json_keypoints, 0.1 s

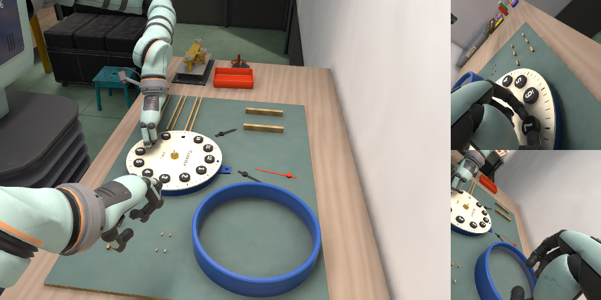R 490 -310 172, 15 27 -95, 45 84 31, 17, tips 14 18 90, 14 60 92, 5 37 62. L 383 44 33, 2 0 -100, -20 98 -1, 10, tips 15 -23 91, 16 -54 92, 6 -38 53. Base. Camera 621 -597 520, -8 79 -60, 99 12 3
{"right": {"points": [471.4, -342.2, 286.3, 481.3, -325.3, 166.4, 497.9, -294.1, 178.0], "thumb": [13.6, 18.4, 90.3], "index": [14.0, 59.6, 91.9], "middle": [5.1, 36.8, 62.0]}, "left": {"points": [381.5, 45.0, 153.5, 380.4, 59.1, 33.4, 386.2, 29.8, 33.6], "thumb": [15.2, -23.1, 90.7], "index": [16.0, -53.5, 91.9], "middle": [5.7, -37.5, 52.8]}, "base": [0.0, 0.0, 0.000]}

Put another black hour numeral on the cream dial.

{"right": {"points": [471.5, -342.1, 286.4, 481.3, -325.3, 166.5, 497.9, -294.1, 178.0], "thumb": [13.1, 18.1, 90.3], "index": [13.5, 60.2, 92.0]}, "left": {"points": [381.6, 45.2, 149.1, 381.6, 54.6, 29.1, 384.9, 34.9, 29.2], "thumb": [18.2, -42.1, 81.7], "index": [19.0, -35.5, 80.9], "middle": [5.7, -37.5, 53.8]}, "base": [-0.1, -0.1, 0.000]}
